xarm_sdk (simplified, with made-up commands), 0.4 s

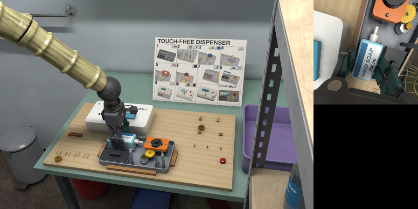R 616 -477 69, 3 -3 -100, -98 18 -3, 61. Base. Camera -252 -736 866, 80 10 -59, 6 -99 -8
arm.set_servo_cartesian([615.9, -477.2, 69.1, -178.1, -1.4, -100.4])
arm.set_gripper_position(462)
base.move(0.0, 0.0, 0.0)

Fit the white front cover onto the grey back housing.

arm.set_servo_cartesian([642.9, -471.1, 118.3, -178.6, -0.9, -100.3])
arm.set_gripper_position(424)
